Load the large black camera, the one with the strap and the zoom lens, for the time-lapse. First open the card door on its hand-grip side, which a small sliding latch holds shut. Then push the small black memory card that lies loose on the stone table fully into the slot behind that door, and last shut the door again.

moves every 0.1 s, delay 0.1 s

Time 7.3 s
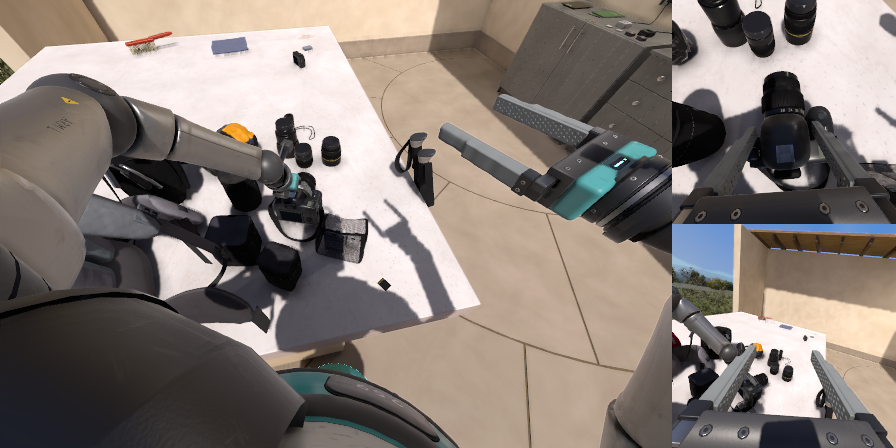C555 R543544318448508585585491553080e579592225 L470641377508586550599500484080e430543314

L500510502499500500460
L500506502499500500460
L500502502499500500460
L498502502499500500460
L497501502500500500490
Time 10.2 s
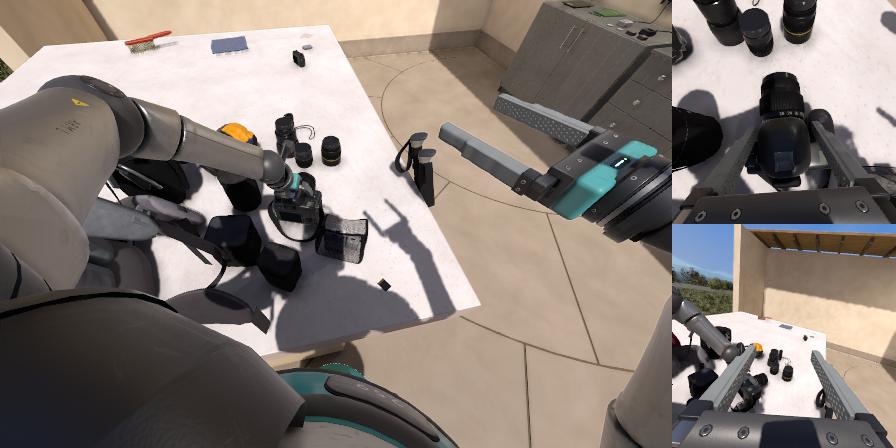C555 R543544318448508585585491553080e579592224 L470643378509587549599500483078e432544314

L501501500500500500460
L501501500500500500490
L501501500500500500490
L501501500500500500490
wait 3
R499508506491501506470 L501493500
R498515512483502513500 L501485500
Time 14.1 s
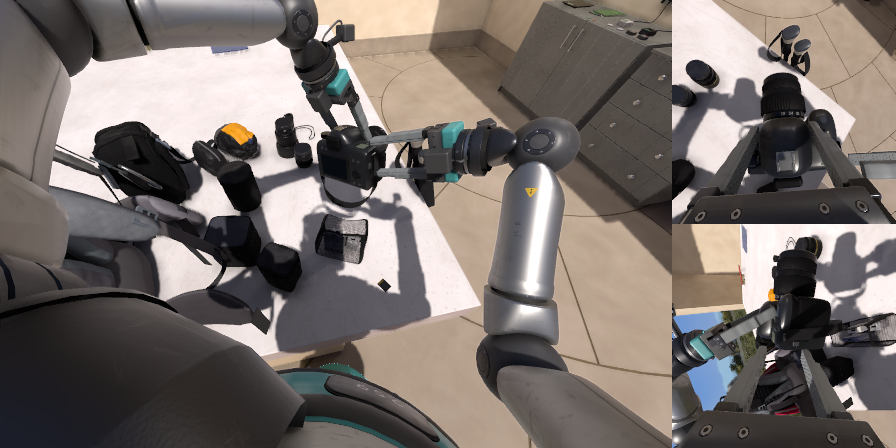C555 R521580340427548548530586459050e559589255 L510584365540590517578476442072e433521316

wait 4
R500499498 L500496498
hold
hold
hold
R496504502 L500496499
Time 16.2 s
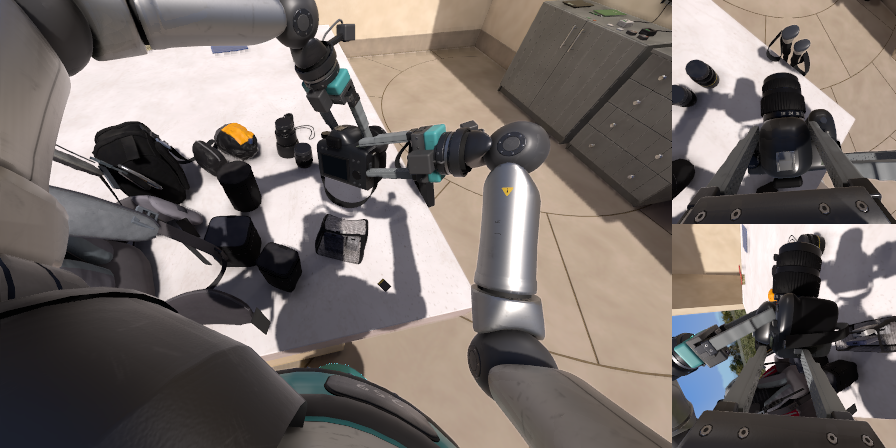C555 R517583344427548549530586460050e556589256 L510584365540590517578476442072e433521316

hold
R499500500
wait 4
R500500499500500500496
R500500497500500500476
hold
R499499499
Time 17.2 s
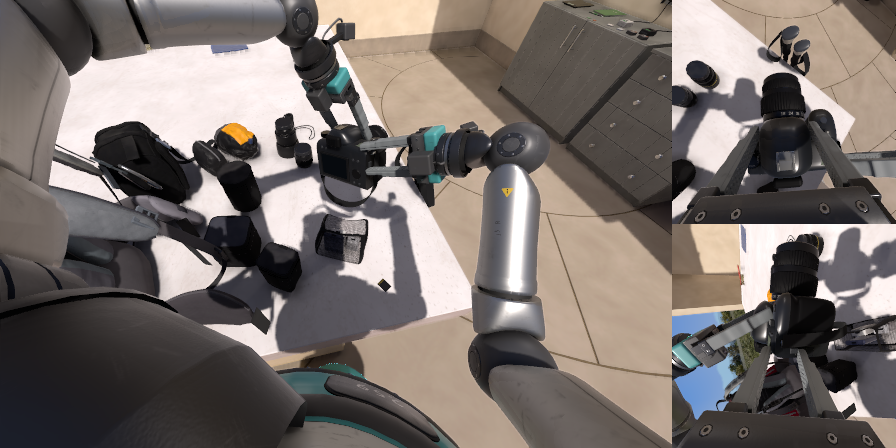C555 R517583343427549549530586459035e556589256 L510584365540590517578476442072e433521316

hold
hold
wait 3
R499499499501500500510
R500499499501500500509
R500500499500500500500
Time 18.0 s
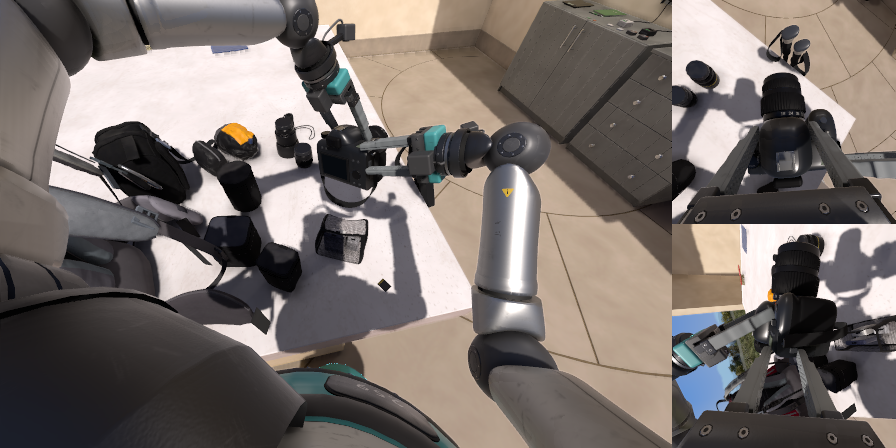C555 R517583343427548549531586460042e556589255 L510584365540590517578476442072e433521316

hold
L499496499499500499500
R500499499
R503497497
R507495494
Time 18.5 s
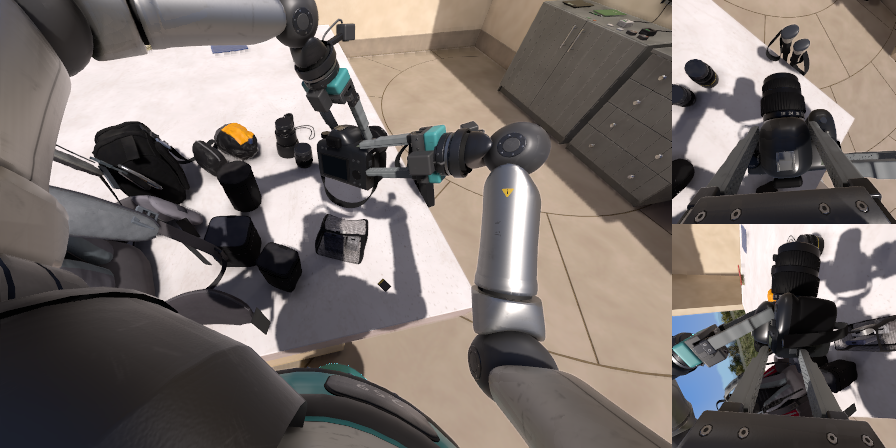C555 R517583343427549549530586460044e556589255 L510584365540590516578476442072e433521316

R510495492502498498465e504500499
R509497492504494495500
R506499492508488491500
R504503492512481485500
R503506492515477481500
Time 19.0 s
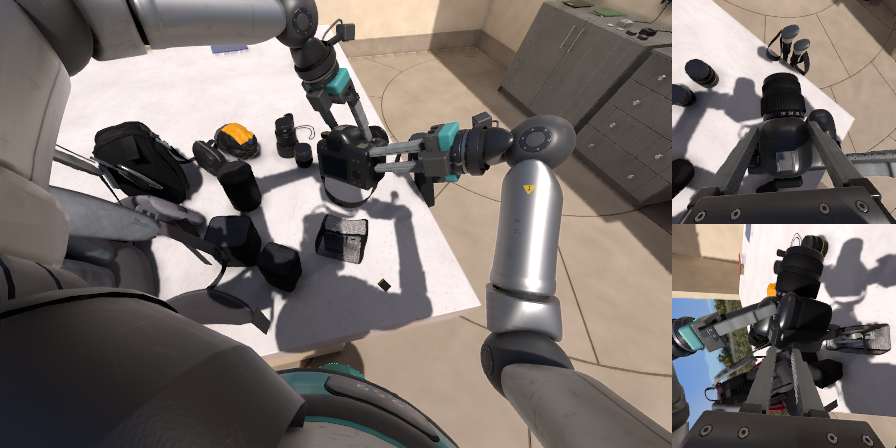C555 R521582340427552544543586472017e560588256 L510584365540590516578476442072e433521316

R502507493516476481500
R501508493516475481500
R501508494515475481500
R501508495515476481500e508487511
R500507496515477481500e505489510
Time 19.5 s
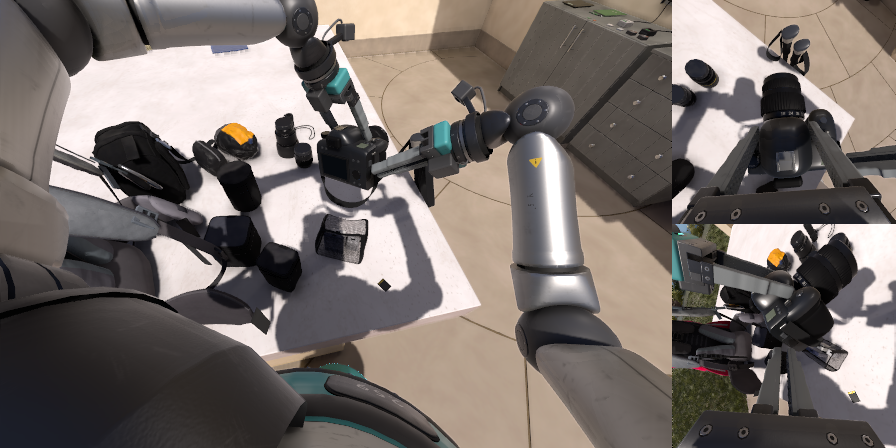C555 R522586336431567528573565522008e569581261 L510584365540590516578476442072e433521316

R499507497516477481500 L500497499
R500507498516476481500
R501506498515477482500
R501505499513479484500
R500504499510484487500
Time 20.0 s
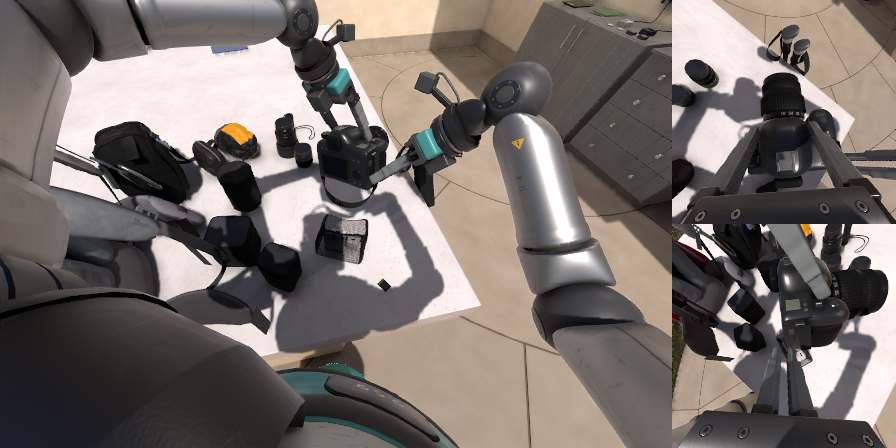C555 R523589335447582522569527567008e573575266 L510584365540590516578476442072e433521316

R500502499506490492500
R500501499503495496500
R500500499
R500500499501500500500
hold
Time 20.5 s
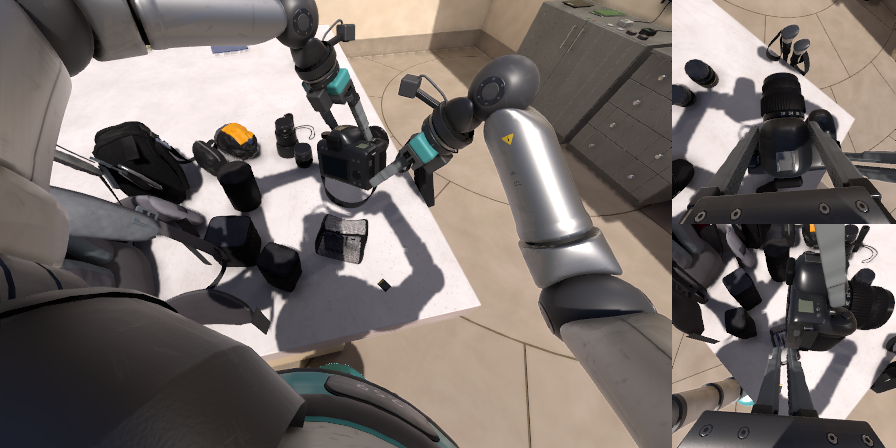C555 R523590336453585522562514577008e574572268 L511584365540590516578476442072e433521316

hold
R499499499
hold
R498501502
R495503507
R495504510
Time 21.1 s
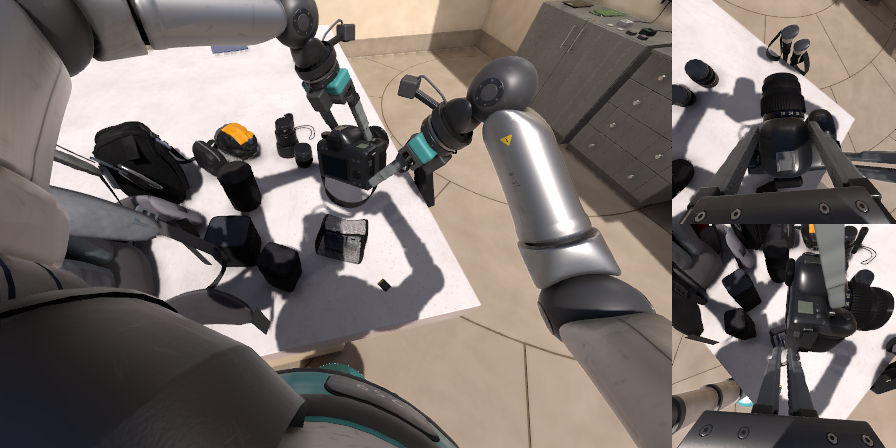C555 R522591336452585522562514577008e574573268 L511584365540590516578476442072e433521316

R500503509
R504501508
R506500508
R505500506
R502500502
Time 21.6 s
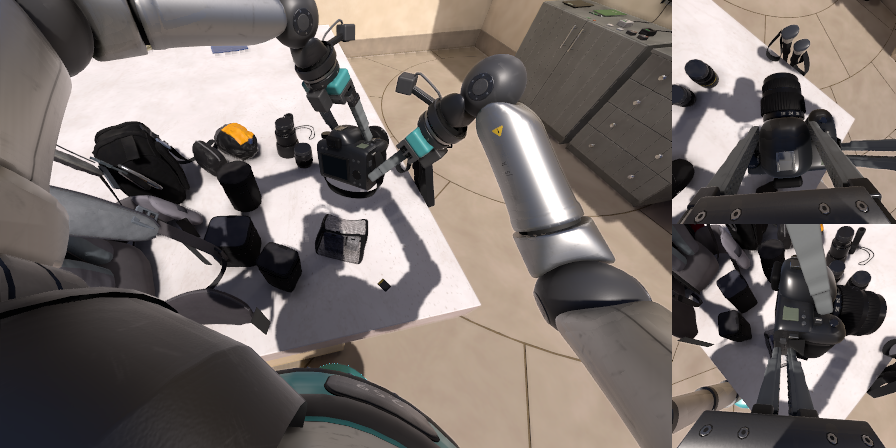C555 R523592341452585522562514577008e572570270 L510584365540590516578476442072e433521316

R499500499
R497500497
R496500497
R497500499
R498500501
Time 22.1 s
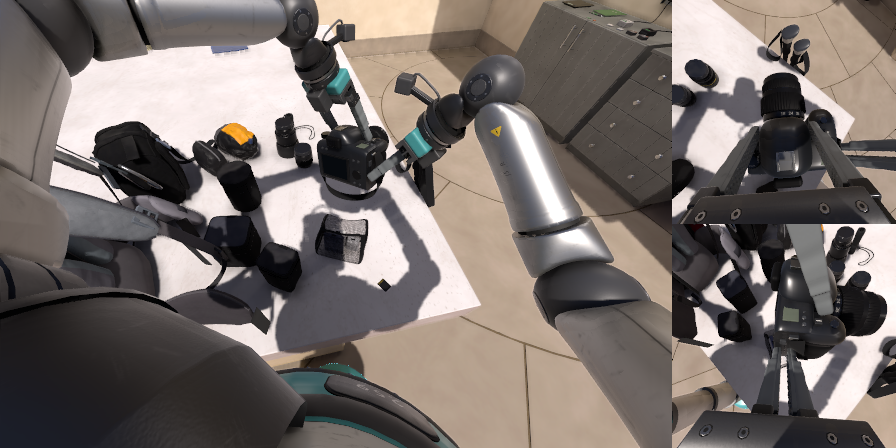C555 R522592341453585523562514577008e572571270 L510584365540590517578476442072e433521316

hold
hold
R499500499
hold
R499500499500500500492
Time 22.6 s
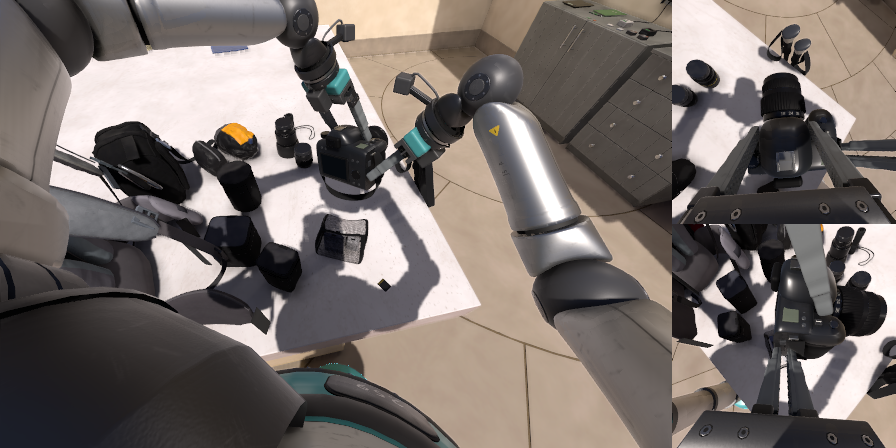C555 R522592341453585522562514577008e572570270 L510584365540590517578477442072e433521316

hold
hold
hold
hold
hold
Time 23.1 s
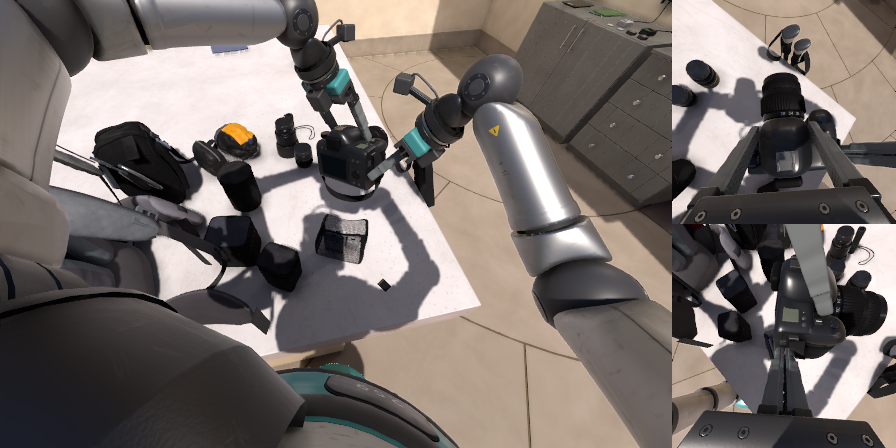C555 R522592341453585522562514577001e572570270 L510584365540590517578477442072e433521316

R500499498501504499500e497505497
R502498497501509498500
R502498496501511498500
R503499496501511497500
R502500496501510497500
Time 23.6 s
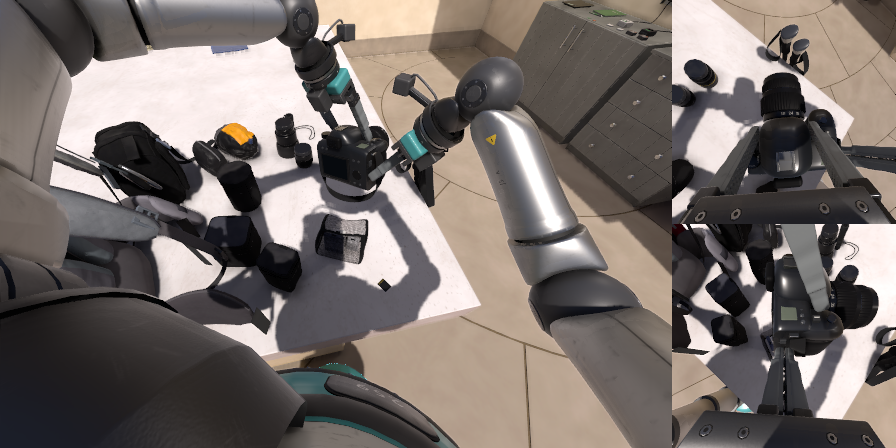C555 R523592341459586529572511569001e571573269 L511584365540590516578475442072e433521316

R502499497501510497500
R501499497501510497500
R501499497501511497500
R500500497501511497500e501501499
R500500497501510498500e505497500
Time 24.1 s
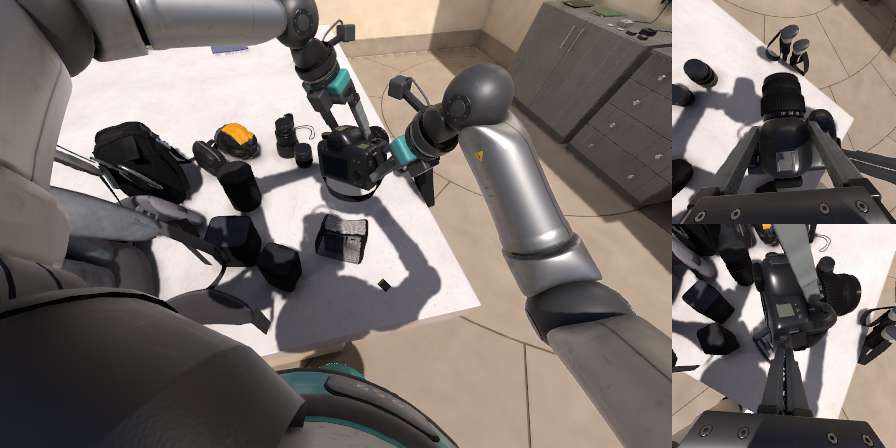C555 R523592340470587538584505553001e571575267 L511584365540590516578475442072e433521316

hold
R501499499500502500500
hold
hold
hold
R500500499500499499510
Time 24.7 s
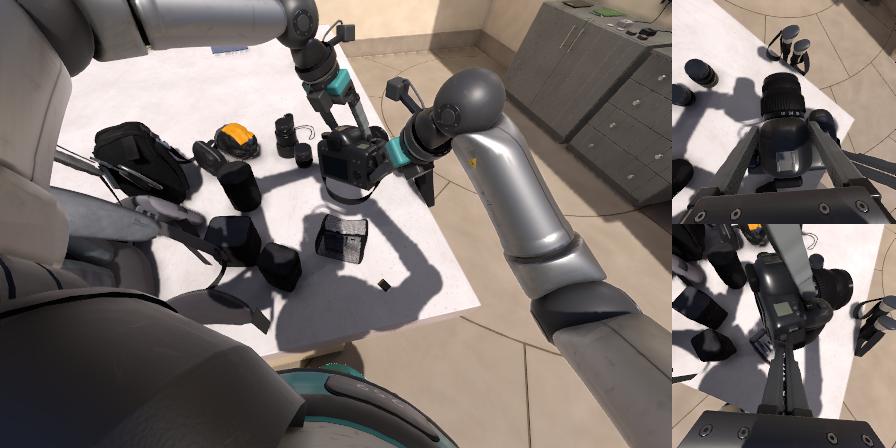C555 R523592339475587541588504547001e572574267 L511584365540590516578476443072e433521316

R501500498500500499508
R501499498500500500500
hold
R500499499500498501500
R501499500501490505500
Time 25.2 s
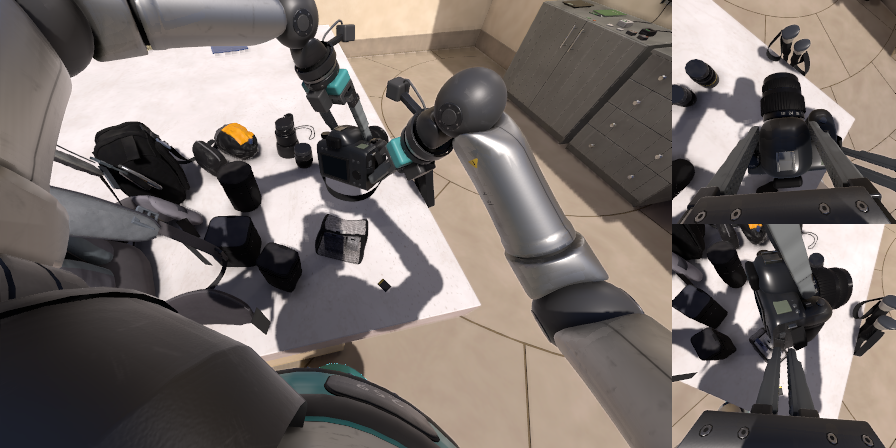C555 R524592339475588541588503547008e572574267 L510584365540590517578476442072e433521316

R502498500503482509515
R501498497504477511500
R497498496504476511500
R494499499502483508500
R493500502501492504500
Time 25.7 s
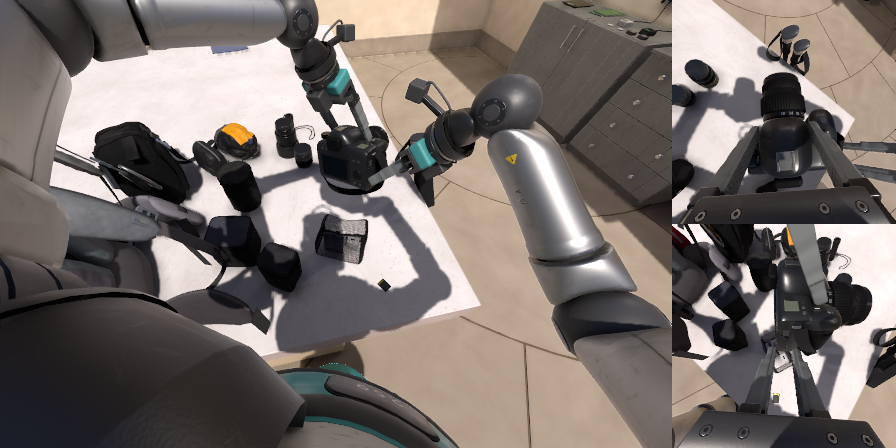C555 R524591338450580533568513572023e577574264 L510584365540590517578476442072e433521316

R493500501
R495500498
R497499495500500500500
R499499494
R499498492
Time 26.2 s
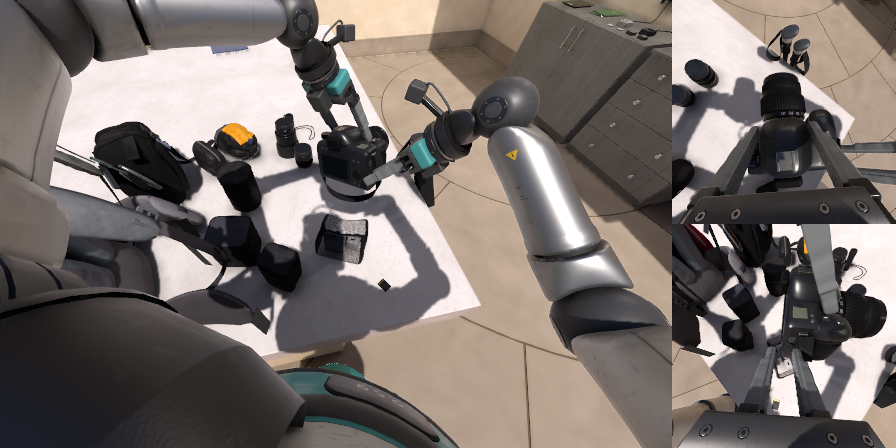C555 R521591338445578529562514577024e577574264 L510584365540590516578476442072e433521316

R498498492
R496498492
R497498493
R499498494
R501499495
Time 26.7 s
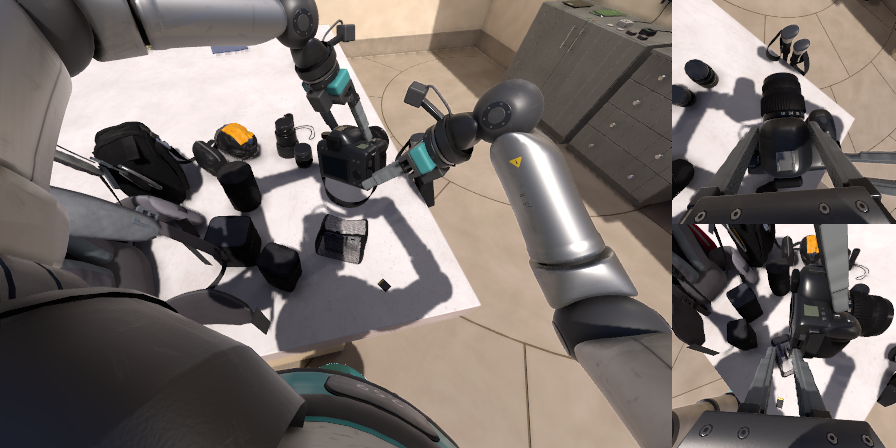C555 R520590335445578529562514577024e578575263 L511584365540590516578476442072e433521316

hold
hold
hold
hold
R507499493
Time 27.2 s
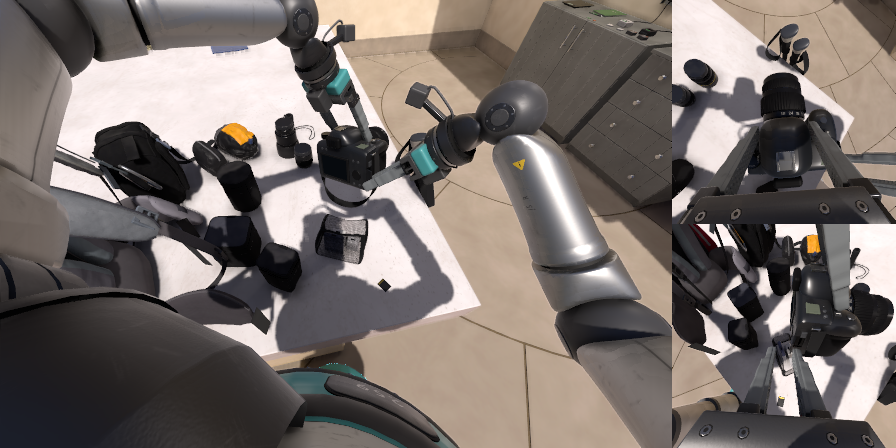C555 R520590334445578529562514577024e578575262 L510584365540590516578476442072e433521316

R514501487501500501510
R517514484504501503500e511516470
R516528482507502504500e509524457 L500496498500500499500
R515537480508503505500
R515539480509504506500
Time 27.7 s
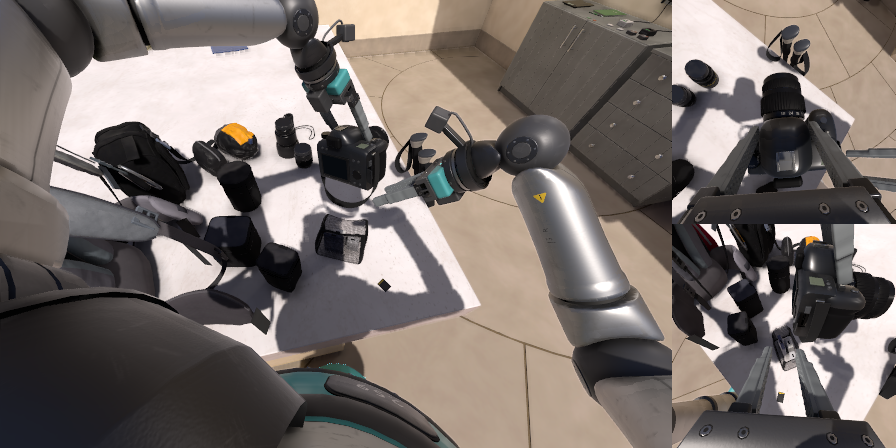C555 R526596328443575534562513577034e582581250 L510584365540590517578476442072e433521316

R515540480509504506500
R515541480509503506500
R515540481509503505500
R514540482509504505500
R512539483508504506500
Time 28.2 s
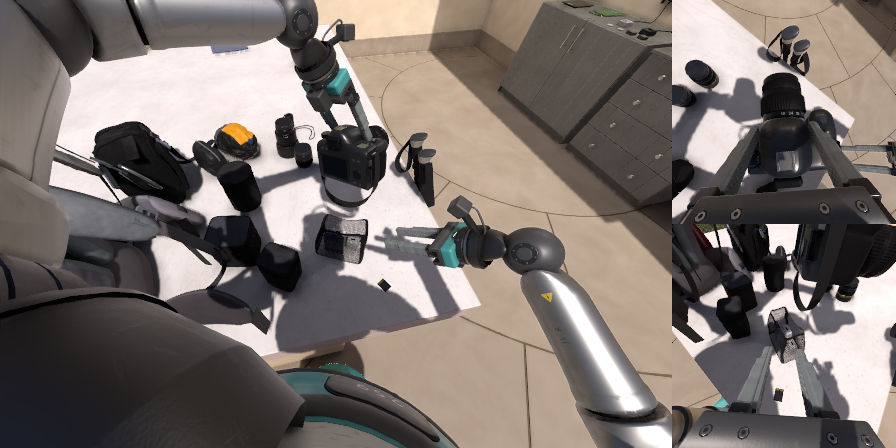C555 R535618317438561549566507575034e585589222 L511584365540590517578476442072e433521316

R510539485508503506500
R508540487508503505500e481508480
R506541488509503505500
R504541489509503504500
R503539490508503504500
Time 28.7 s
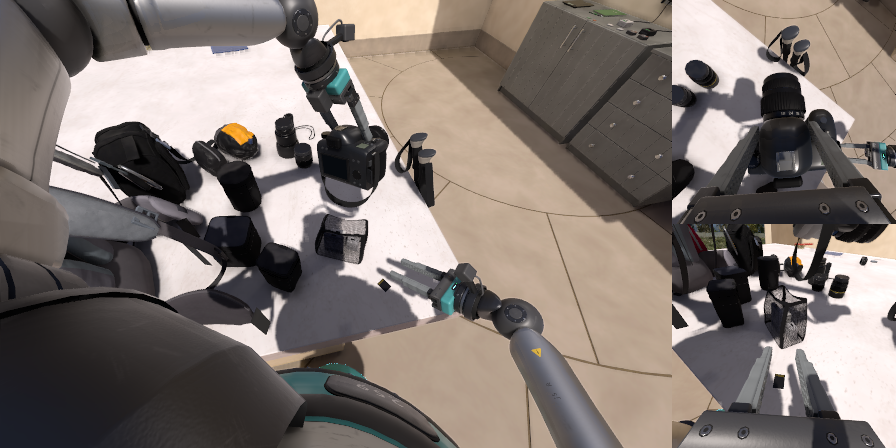C555 R539640309435546561570504572034e577593208 L510584365540590517578476442072e433521316

R502536491507502504500
R502531492506502503500
R502521495505502502500
R501512497
hold
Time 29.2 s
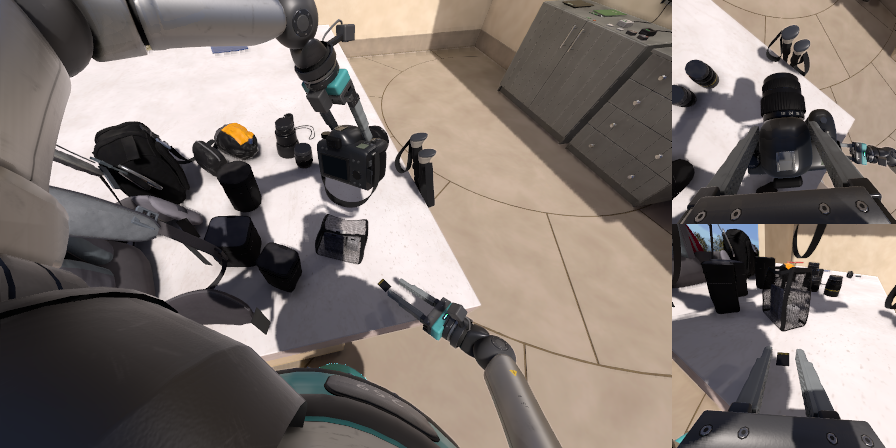C555 R541657305435533568573501569034e565597211 L510584365540590517578476442072e433521316

R500501499
R500500499
hold
hold
R496507505
R492513509500499500500
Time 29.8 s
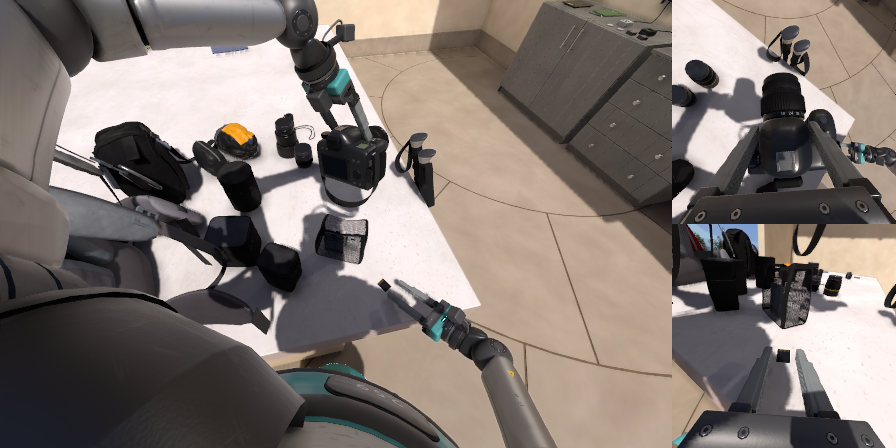C555 R541658305435533569573500569034e565597211 L510584365540590517578476442072e433521316

R491513509
R494511506
R497509502
R500506500
R500504499
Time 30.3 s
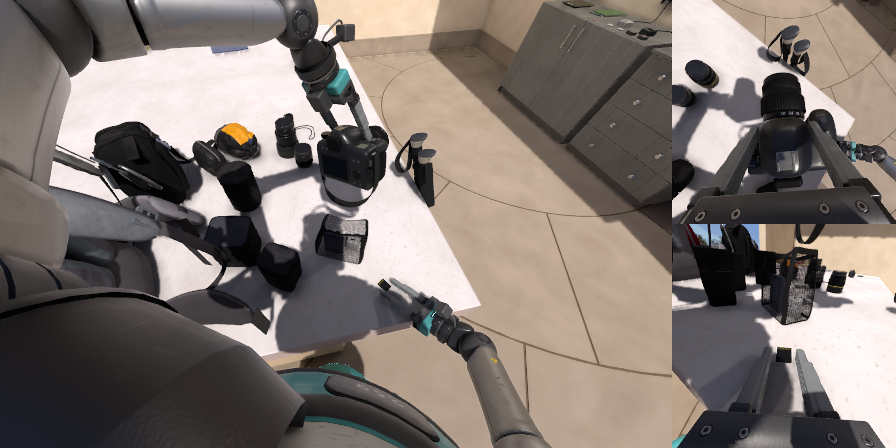C555 R538664308434533568572500569034e562598220 L511584365540590517578476442072e433521316

R500503500500500500500
hold
hold
hold
R501502500
R501500499499500499486
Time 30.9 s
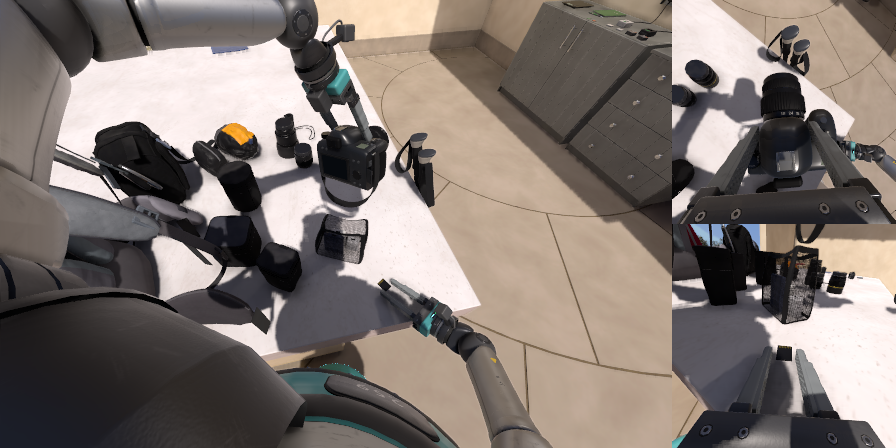C555 R538665309434532568572500570033e562598221 L511584365540590517578476442072e433521316

hold
hold
R500500499500500500493
hold
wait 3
R502492499499500501500
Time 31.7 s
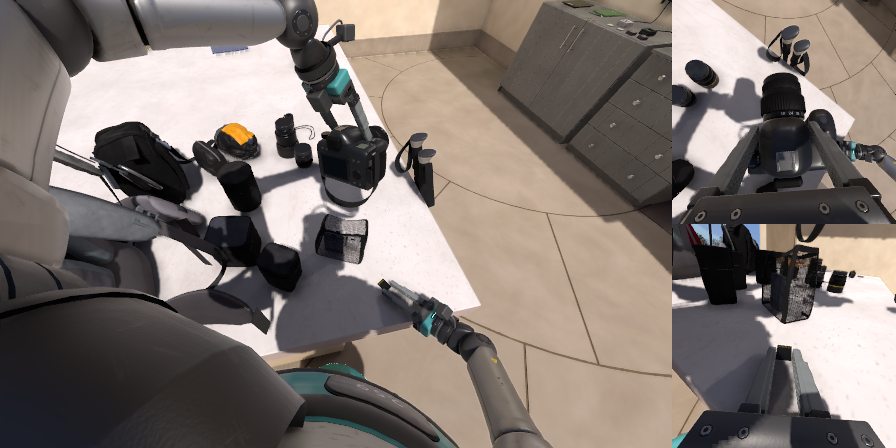C555 R538665308434533568572500570023e562598220 L511584365540590517578476442072e433521316

R504482499497500502500
R506471501490501507500
R506463504483501513500
R506458506478501517500
R506456507476501519500e530488503
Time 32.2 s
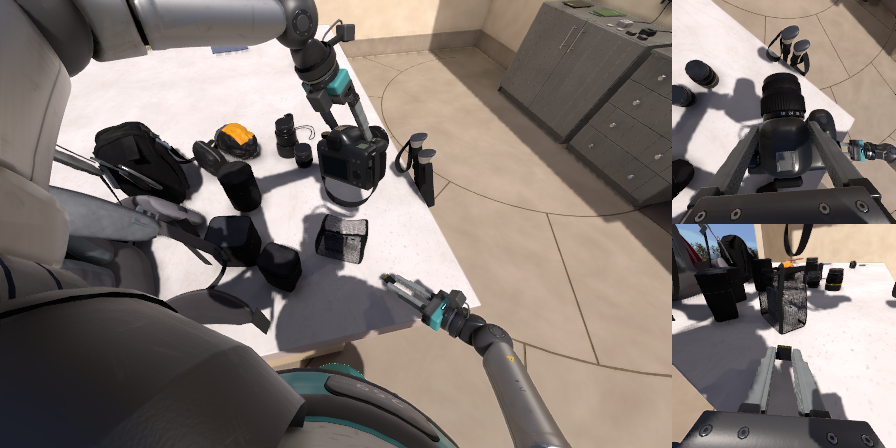C555 R540654309432536564572516567023e569596214 L511584365540590517578476442072e433521316

R505455508475501519500e527488509
R503456509475501518500
R500457511476501518500
R498458513477501517500
R495458515477501517500
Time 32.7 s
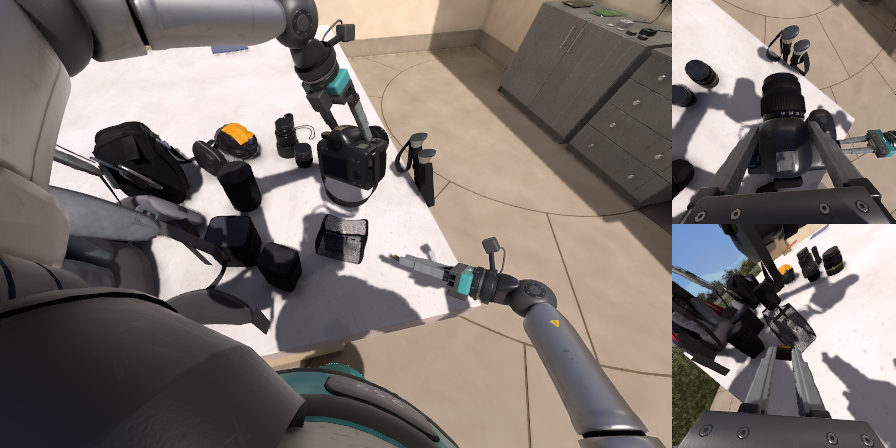C555 R542630314422538549560565547023e584589219 L511584365540590517578476442072e433521316

R492459517477501517500
R490461519478501516500
R489461520478501516500
R489461519479501515500
R489461519479501515500
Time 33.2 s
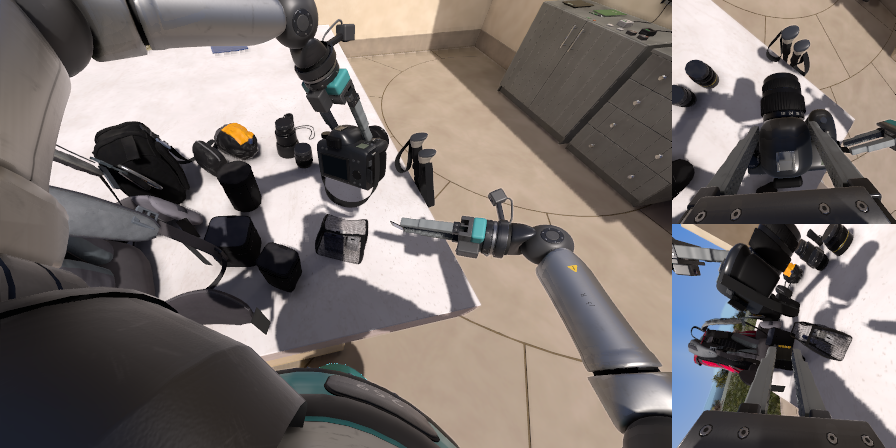C555 R538609324412531537537592512023e588584234 L510584365540590517578476442072e433521316

R490463519479501515500
R490466518481501514500
R489474516486501510500
R488484513491501506500
R489494510495501503500
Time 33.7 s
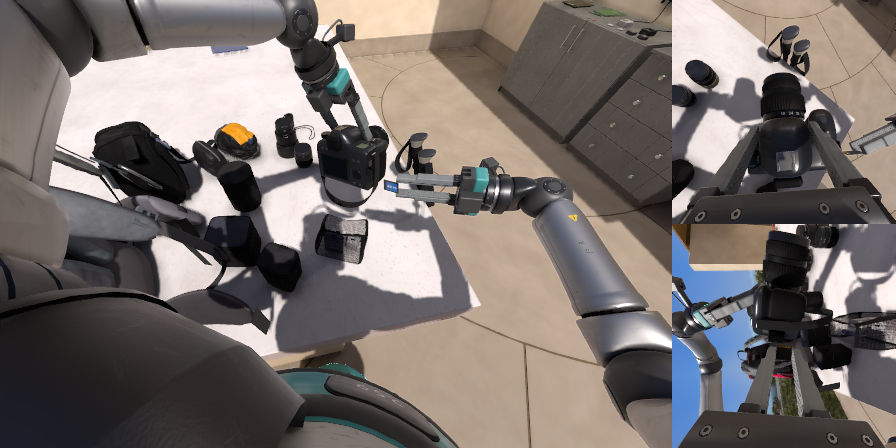C555 R532590334407520530513597478023e587579248 L510584365540590517578476442072e433521316

R490500508
R494502505
R497501502
hold
hold
